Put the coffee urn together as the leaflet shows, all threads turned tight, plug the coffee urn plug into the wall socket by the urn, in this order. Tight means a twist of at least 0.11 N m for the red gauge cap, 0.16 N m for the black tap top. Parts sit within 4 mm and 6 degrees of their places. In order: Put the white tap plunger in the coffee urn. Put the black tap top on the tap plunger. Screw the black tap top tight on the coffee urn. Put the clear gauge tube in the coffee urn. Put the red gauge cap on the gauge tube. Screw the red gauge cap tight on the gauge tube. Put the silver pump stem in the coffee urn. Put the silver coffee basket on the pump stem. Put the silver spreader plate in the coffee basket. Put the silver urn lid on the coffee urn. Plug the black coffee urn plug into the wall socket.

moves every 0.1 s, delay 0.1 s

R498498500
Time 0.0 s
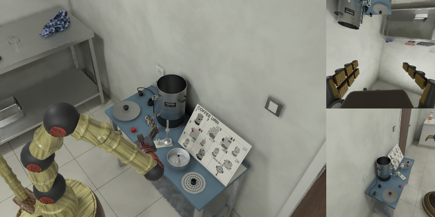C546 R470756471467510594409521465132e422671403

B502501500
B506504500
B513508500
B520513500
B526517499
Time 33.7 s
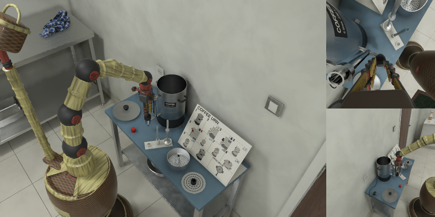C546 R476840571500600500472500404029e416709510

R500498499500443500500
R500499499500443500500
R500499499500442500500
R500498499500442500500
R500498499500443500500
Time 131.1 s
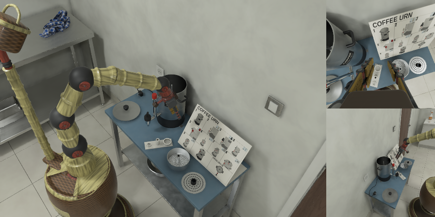C546 R521818542531594515541501409046e413707493

R503538461499508499500
R503539462499507499500
R502540463499507500500
R502540465499507500500
R502542467499507500500
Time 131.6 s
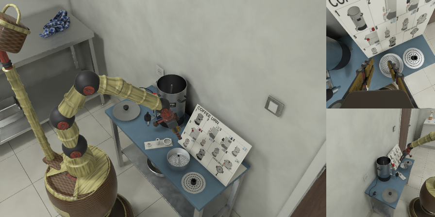C546 R523839522532594510529501404046e419710491

R502542471500506499500
R501540476500505499500
R500532484499503499500
R499523491499502500500
R499511497
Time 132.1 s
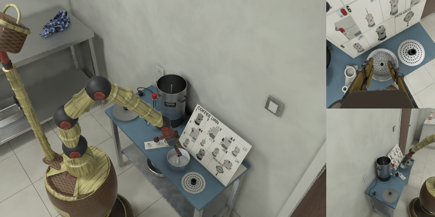C546 R525859510533594507520500402046e430717490

hold
hold
hold
hold
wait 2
R499498501
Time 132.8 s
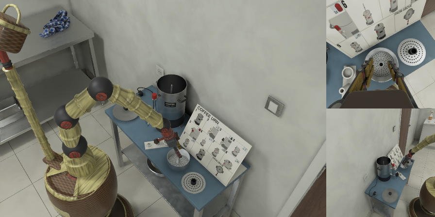C546 R524861509533594507520500402046e432718491

hold
hold
hold
R498507498
R498515498
R498520498
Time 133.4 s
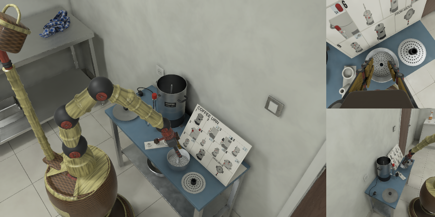C546 R524862509533594507520500402046e433719491

R500517499500500499490
R499516499
R498514499
R499507500
R499501500
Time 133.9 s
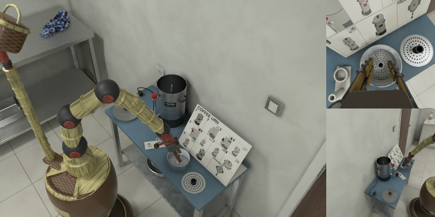C546 R524872509533594506520500402046e439724492

hold
R498498499500500500464
hold
hold
hold
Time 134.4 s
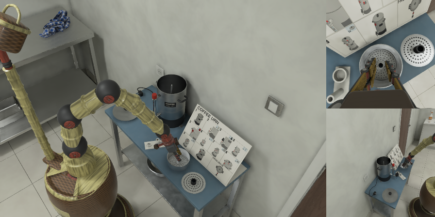C546 R524873509534594506520500402026e439724492

hold
hold
hold
hold
hold
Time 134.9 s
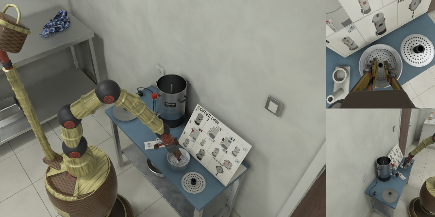C546 R524873509534594506520500402020e439724492

hold
R499489500
R499478500
R499462501
R498451502
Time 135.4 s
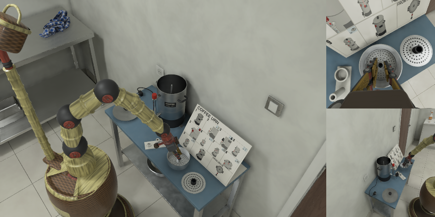C546 R524869509534594506520500402020e437722491

R499443504500499500500
R499441507500498500500
R499441511500498501500
R498442514500497501500
R497443517500496500500
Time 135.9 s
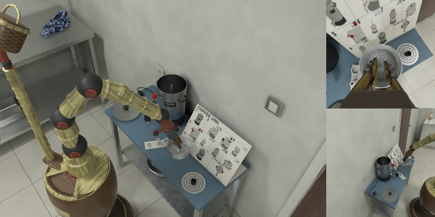C546 R524842512534594507522500402020e420711489

R497444520500496500500
R496445525500495500500
R497447530500494500500
R496451534501493500500
R495454537501492500500
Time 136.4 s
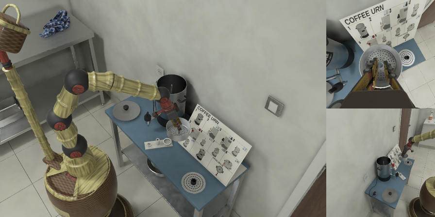C546 R523814524533594509529499404020e409706488

R495458541501492500500
R494462545500492500500
R494467549500491500500
R494470551501490500500
R494475553501490500500
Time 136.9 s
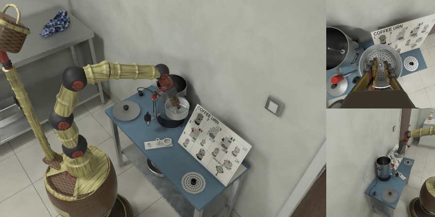C546 R521794546531594514543499410020e407704491

R493479554501490500500
R493484555501491500500
R493488556501491500500
R493493557501491500500
R493498557501491500500
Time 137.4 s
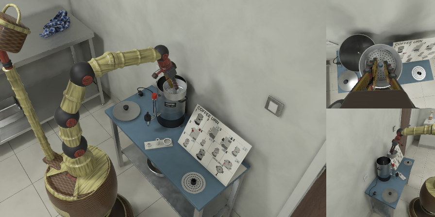C546 R518785574528594519557499418020e414706501

R493503554501492499500
R494508549501493499500
R495511535501494500500
R497512521
R498507508
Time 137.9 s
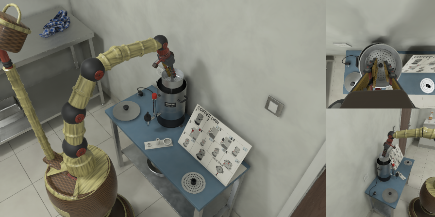C546 R515788601525594522568499427020e421711514

hold
hold
hold
R500499500
hold
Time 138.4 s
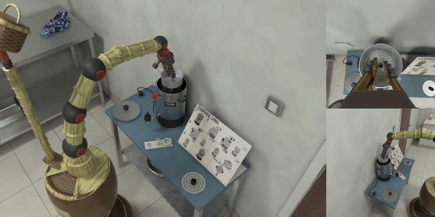C546 R515790603525594523569500427020e422712515

R500499499
hold
hold
hold
R499504498
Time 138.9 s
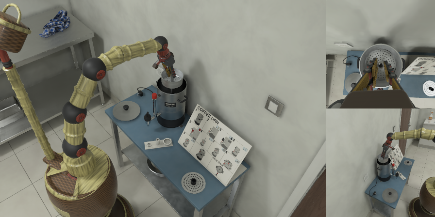C546 R515790603525594523569500427020e422712515

R499510498
R499513498
R499512499
R499511499
R499510499
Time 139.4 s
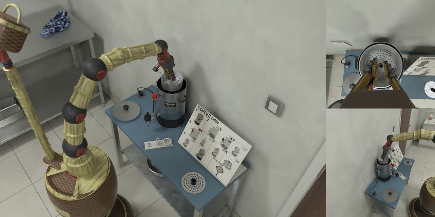C546 R515797603525594523568500427020e422712515

R499506499
Re503498503
hold
hold
R499508499
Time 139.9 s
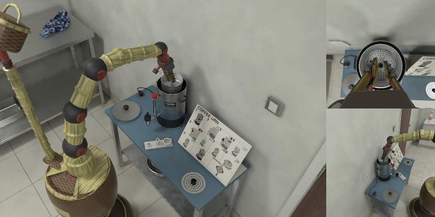C546 R515799603525594523569500427020e423712516

R499519499
R499529499
R500532499
R500527499
R499521498501499500500
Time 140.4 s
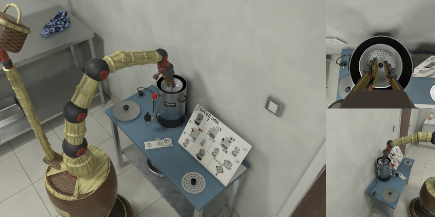C546 R515812603525594523568500427020e424714518

R499515499
R499513499
R499508499
hold
hold
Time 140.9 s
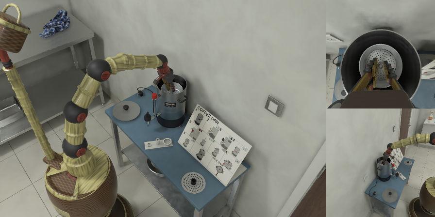C546 R515819603525594524569500428020e426716519

hold
R499500499500500500520
hold
hold
hold
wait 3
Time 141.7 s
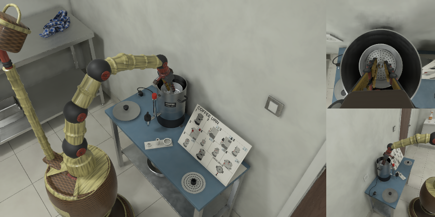C546 R515820603525594524569500428024e426716519

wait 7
R499498499
hold
R499498498
hold
hold
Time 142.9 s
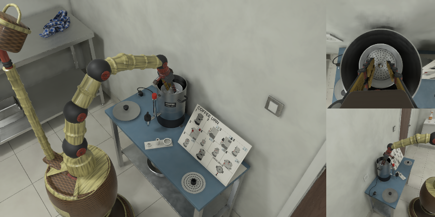C546 R515820603525594524569500428040e426716519

R499490499
R499479500
R500464499
R500455497500501500520
R502449491500502500500
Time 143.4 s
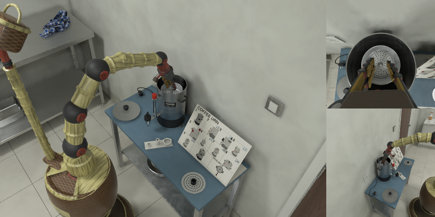C546 R515812603525594524569500428040e424714517

R503450483500503500500
R507462468500504500500
R510476455500506500500
R512494447499508500500
R513505446500509500500
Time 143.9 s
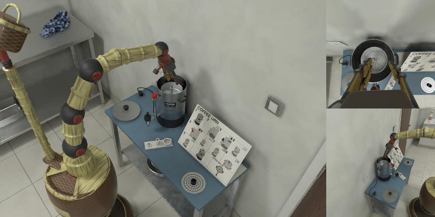C546 R517792591526594523564500424059e419709508

R512515447500509500500
R512518448499509500500
R511521449499509500500
R511524450499509500500
R510526451499509500500
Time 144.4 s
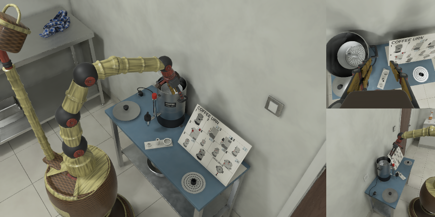C546 R524799563529594518551501414060e416706499

R510527452499509500500
R510528453499509500500
R510528454499509500500
R509530454499509500500
R509531455499509500500
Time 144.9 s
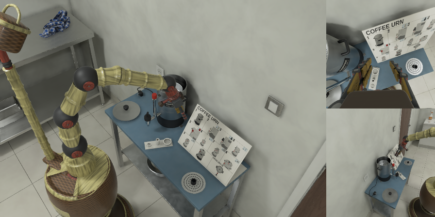C546 R530814538531594513537501407060e418707494

R509532455499509500500
R509531456499509500500
R509532456499508501500
R509532457499508501500
R509534457499509501500
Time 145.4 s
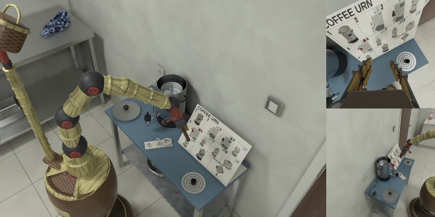C546 R535831515532595508522501403060e425711490

R509534458499509500500
R508535458499508500500
R508535459499508501500
R508536460499508501500
R508537461499507500500
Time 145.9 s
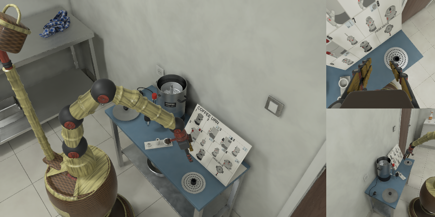C546 R540850493530595503507501400060e438718485

R507537463499507500500
R507533468499506500500
R504527477499504500500
R502519487
R501508495500501499500
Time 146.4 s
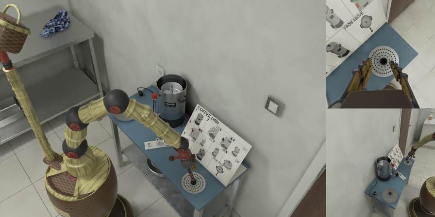C546 R544869475528596499496500400060e450727479

R499501498
R499498499
hold
hold
hold
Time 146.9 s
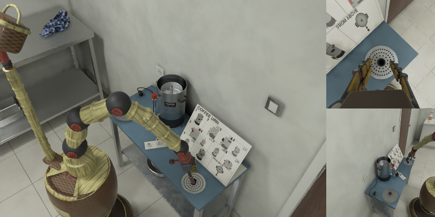C546 R544872474529596499495500400060e452729478

R499498501
hold
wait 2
R499506498
R499514497500500500488
R499519497
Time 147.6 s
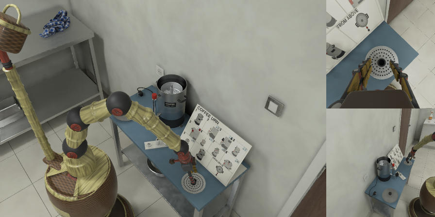C546 R544872474529596499495500400060e452729478

R500516498
R499508499
hold
hold
R499498500500500500460
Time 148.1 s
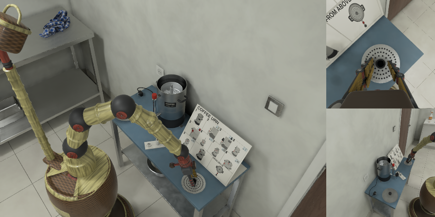C546 R544880473529596499495500400048e456733478

R499498500500500500460
R499498500500500500460
R499498500500500500462
hold
hold
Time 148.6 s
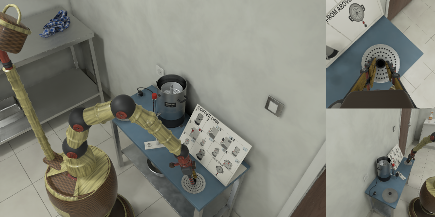C546 R544879473529596499495500400031e456733478

hold
hold
hold
hold
R499490500
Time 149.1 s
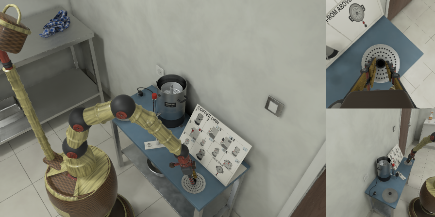C546 R544879473529596499495500400031e456733478

R499480500
R499465501
R497455504
R496447508500499500500
R496445513500497500500
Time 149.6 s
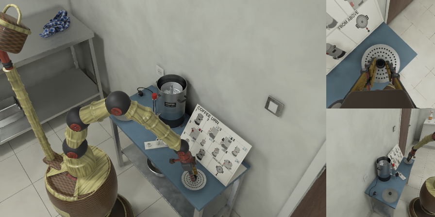C546 R544867474529596499495500400031e449727478

R495446518500496500500
R494448522500496500500
R493450527500496500500
R492451531500495501500
R491455534500493501500
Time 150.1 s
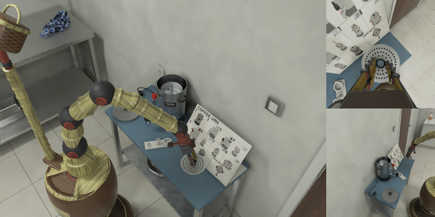C546 R542841484530595500502500400031e434715482

R491457536501492500500
R490460539501492500500
R489461542501492500500
R488464544500492500500
R488467545500491500500
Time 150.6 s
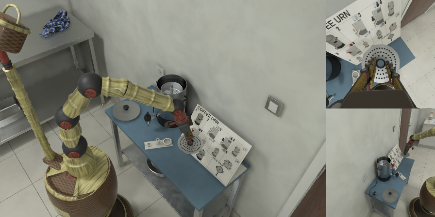C546 R537820503529596504515500401031e423709487

R488469546501490501500
R488471548501490501500
R487473549501490500500
R486475550501491500500
R486476551501490500500
